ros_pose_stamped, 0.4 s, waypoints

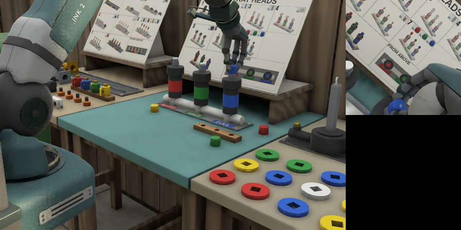R 723 -61 173, 1 5 -100, 98 -18 1, 16, tips 15 30 124, 26 59 125, 10 62 125. Base. Camera -337 -580 413, 78 53 -32, 57 -82 1
pose: {position: {x: 0.7234, y: -0.0606, z: 0.1735}, orientation: {x: -0.768, y: -0.640, z: -0.020, w: 0.013}}
gripper: {position: 0.0158}
thumb: {thumb_x: 0.0147, thumb_y: 0.0297, thumb_z: 0.1240}
index: {index_x: 0.0260, index_y: 0.0586, index_z: 0.1254}
middle: {middle_x: 0.0096, middle_y: 0.0624, middle_z: 0.1250}
base: {forward: 0.0000, left: 0.0000, turn_left: 0.000}

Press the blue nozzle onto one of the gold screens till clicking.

pose: {position: {x: 0.7231, y: -0.0602, z: 0.1759}, orientation: {x: -0.767, y: -0.641, z: -0.020, w: 0.014}}
gripper: {position: 0.0248}
thumb: {thumb_x: 0.0148, thumb_y: 0.0238, thumb_z: 0.1243}
index: {index_x: 0.0268, index_y: 0.0663, index_z: 0.1255}
middle: {middle_x: 0.0099, middle_y: 0.0688, middle_z: 0.1251}
